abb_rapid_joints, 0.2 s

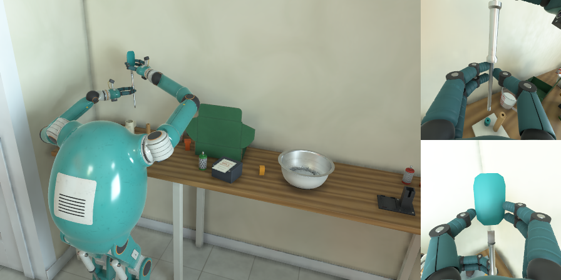R joints 119 34 -74 69 -143 -2 -22, 648 202 461, 44 89 15, 90 -44 -7, 48, tips 0 -35 146, 12 28 146, -12 31 146. L joints 50 57 -4 114 -120 37 -70, 627 199 307, 82 -57 -2, -56 -81 16, 3, tips 0 11 145, 12 -9 146, -12 -9 146. Torso joints 433. Base. Camera -1167 -846 1027, 85 27 -45, 32 -95 3
T_ROB_R: MoveAbsJ [119.4,34.5,-73.5,69.4,-142.6,-1.7,-22.2], vmax, fine, tool0;
T_ROB_R: g_MoveTo 47.9;
T_ROB_R: Set_thumb [0.0,-35.1,145.7];
T_ROB_R: Set_index [11.5,28.5,145.9];
T_ROB_R: Set_middle [-11.5,31.4,146.5];
T_ROB_L: MoveAbsJ [49.7,57.5,-4.0,113.7,-120.2,36.6,-70.3], vmax, fine, tool0;
T_ROB_L: g_MoveTo 2.8;
T_ROB_L: Set_thumb [0.0,10.7,145.2];
T_ROB_L: Set_index [11.5,-9.3,146.4];
T_ROB_L: Set_middle [-11.5,-9.2,146.4];
Set_torso [433.2];
Set_base [0.0,0.0,0.0];

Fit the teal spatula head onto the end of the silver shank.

T_ROB_R: MoveAbsJ [118.1,34.5,-71.7,70.7,-143.4,0.2,-23.2], vmax, fine, tool0;
T_ROB_R: g_MoveTo 33.4;
T_ROB_R: Set_thumb [0.0,-31.2,145.3];
T_ROB_R: Set_index [11.5,28.0,145.8];
T_ROB_R: Set_middle [-11.5,25.9,145.3];
T_ROB_L: g_MoveTo 0.0;
T_ROB_L: Set_thumb [0.0,-0.6,140.3];
T_ROB_L: Set_index [11.5,-0.4,142.5];
T_ROB_L: Set_middle [-11.5,-0.4,142.6];
Set_base [-0.1,-0.1,0.0];
